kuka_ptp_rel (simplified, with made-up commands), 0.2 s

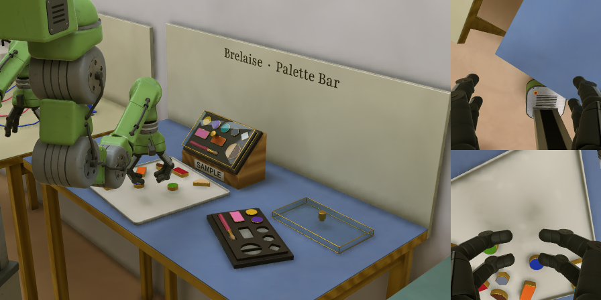R joints -3 -14 65 60 122 145 3, 491 -176 49, -1 -1 -100, -54 84 -1, 32, tips 18 -24 131, 18 24 131, -18 24 131, -18 -24 131. L joints 5 12 65 32 53 -139 138, 587 244 107, 0 0 -100, 0 -100 0, 126, tips 18 74 147, 18 -74 147, -18 -74 147, -18 74 147. Torso joints 759. Base. Camera -905 -784 772, 89 25 -38, 27 -96 1

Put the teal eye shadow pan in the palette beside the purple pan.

R: PTP_REL {A1 -6.13, A2 5.86, A3 -4.19, A4 -1.85, A5 0.29, A6 -0.38, A7 6.43}
R: GRIP(32.4)
L: PTP_REL {A1 0.01, A2 -0.05, A3 0.05, A4 0.02, A5 0.02, A6 -0.02, A7 0.01}
